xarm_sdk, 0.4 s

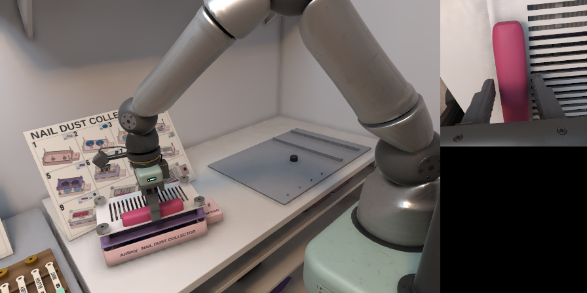R 425 354 109, 0 0 -100, 96 -29 0, 43. Base. Camera -107 587 492, 71 -59 -39, -66 -75 -5
arm.set_servo_cartesian([425.4, 353.8, 109.0, 179.8, -0.3, 72.9])
arm.set_gripper_position(332)
base.move(0.0, 0.0, 0.0)

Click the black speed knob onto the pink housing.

arm.set_servo_cartesian([425.7, 349.7, 132.6, 179.8, -0.3, 72.9])
base.move(0.0, 0.2, 0.0)
